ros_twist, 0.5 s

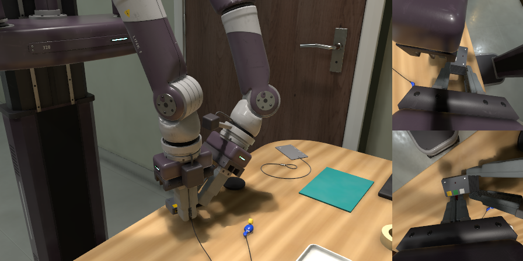R 455 0 43, 1 6 -100, 26 96 6, 5. L 432 51 49, -17 -61 -77, -96 27 0, 35. Camera 875 -372 433, -67 64 -38, 69 73 0

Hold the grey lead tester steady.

right_twist: {linear: {x: 0.000, y: 0.000, z: 0.001}, angular: {x: 0.00, y: 0.01, z: 0.00}}
right_gripper: {position: 0.018}
left_twist: {linear: {x: 0.000, y: 0.000, z: 0.000}, angular: {x: 0.00, y: 0.00, z: 0.00}}
left_gripper: {position: 0.000}
